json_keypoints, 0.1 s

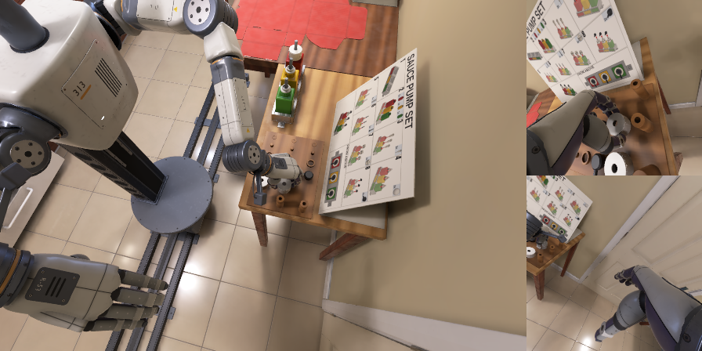R 431 -396 1194, 0 0 -100, 100 0 0, 96, tips 15 -12 123, 21 106 124, 4 106 125, -13 107 122, -28 104 102. L 627 -65 892, 0 0 -100, -89 -45 0, 38, tips 15 -20 124, 24 -72 125, 6 -72 125, -10 -40 65, -21 -39 59. Base. Camera 656 -356 1626, -12 38 -92, 97 23 -3
{"right": {"points": [430.8, -396.5, 1313.5, 372.7, -396.4, 1193.6, 488.7, -396.3, 1193.5], "thumb": [15.0, -12.1, 123.1], "index": [21.1, 105.7, 124.2], "middle": [4.0, 106.3, 125.3], "ring": [-12.5, 106.7, 121.6], "little": [-28.1, 104.4, 102.2]}, "left": {"points": [627.1, -65.0, 1012.2, 601.1, -78.0, 892.3, 652.5, -52.3, 892.1], "thumb": [15.2, -19.8, 124.2], "index": [23.5, -72.4, 125.3], "middle": [5.8, -72.3, 125.2], "ring": [-10.1, -40.3, 65.1], "little": [-21.3, -39.4, 58.5]}, "base": [0.0, 0.0, 0.000]}

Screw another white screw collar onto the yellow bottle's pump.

{"right": {"points": [430.4, -396.5, 1313.8, 372.5, -396.4, 1193.8, 488.5, -396.4, 1193.8], "thumb": [14.9, -12.0, 123.1]}, "left": {"points": [625.5, -51.9, 1043.1, 608.2, -64.1, 923.1, 642.2, -40.1, 923.0], "thumb": [15.8, -32.0, 121.9], "index": [23.0, -66.5, 124.4], "middle": [5.8, -68.0, 123.7], "ring": [-10.1, -40.3, 62.2], "little": [-20.2, -39.4, 56.2]}}
